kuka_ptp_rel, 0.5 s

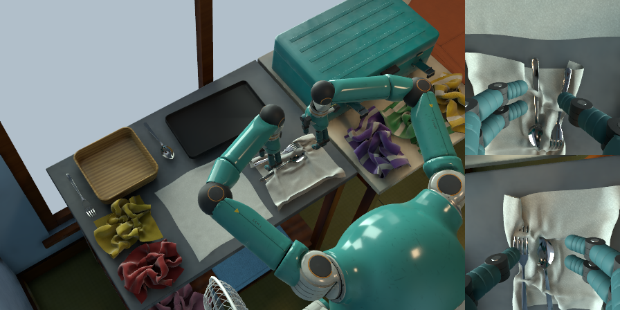R joints 116 56 -69 99 97 -95 -110, 517 -100 883, -1 1 -100, -100 1 1, 45, tips 0 -32 146, 12 31 146, -12 30 147. L joints 119 52 -72 95 -82 95 69, 524 77 885, 0 0 -100, 100 -2 0, 30, tips 0 24 145, 12 -23 146, -12 -23 146. Torso joints 348. Base. Camera -211 707 2466, 43 -29 -85, -53 -85 2

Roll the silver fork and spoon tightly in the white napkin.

R: PTP_REL {A1 0.01, A2 -0.21, A3 0.00, A4 -0.77, A5 -0.12, A6 -0.08, A7 -0.57}
R: GRIP(40.9)
R: SET_thumb({thumb_x 0.0, thumb_y 4.1, thumb_z -0.2})
R: SET_index({index_x 0.0, index_y -4.1, index_z 0.1})
R: SET_middle({middle_x 0.0, middle_y -4.3, middle_z 0.0})
L: PTP_REL {A1 0.02, A2 -0.16, A3 -0.02, A4 -0.85, A5 -0.10, A6 0.08, A7 -0.69}
L: GRIP(25.6)
L: SET_thumb({thumb_x 0.0, thumb_y -3.8, thumb_z 0.1})
L: SET_index({index_x 0.0, index_y 4.4, index_z 0.2})
L: SET_middle({middle_x 0.0, middle_y 2.9, middle_z 0.0})
